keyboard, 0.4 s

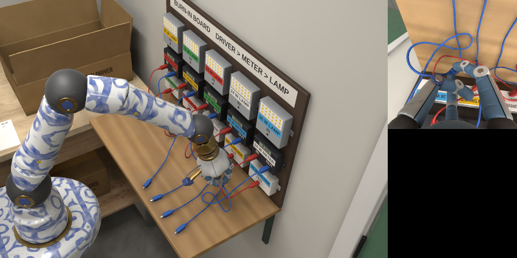R 96 976 817, 28 95 11, -18 -6 98, 18, tips 0 28 100, 12 2 144, -11 3 144. Base. Camera 1053, 1 68 73, 100 -2 0

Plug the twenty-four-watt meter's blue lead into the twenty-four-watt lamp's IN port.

> a10 r28 s43 q9 j7 x15
